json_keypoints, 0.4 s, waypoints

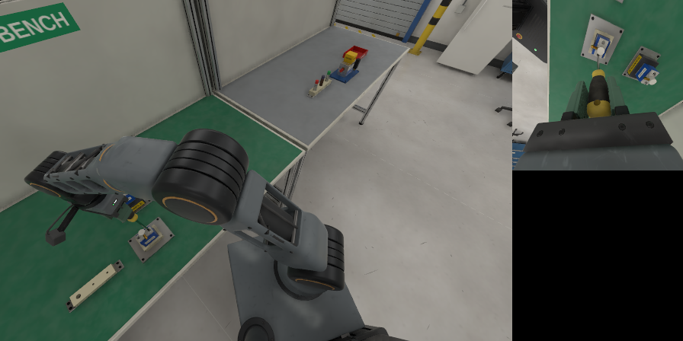R 305 460 235, -1 -1 -100, 44 90 -1, 31. Base. Camera 9 148 737, 55 -15 -82, -26 -97 0
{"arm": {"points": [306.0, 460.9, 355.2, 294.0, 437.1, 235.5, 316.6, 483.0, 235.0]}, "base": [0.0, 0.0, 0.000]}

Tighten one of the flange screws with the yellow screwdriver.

{"arm": {"points": [307.9, 461.9, 354.1, 292.7, 447.2, 234.1, 322.0, 477.0, 234.0]}}
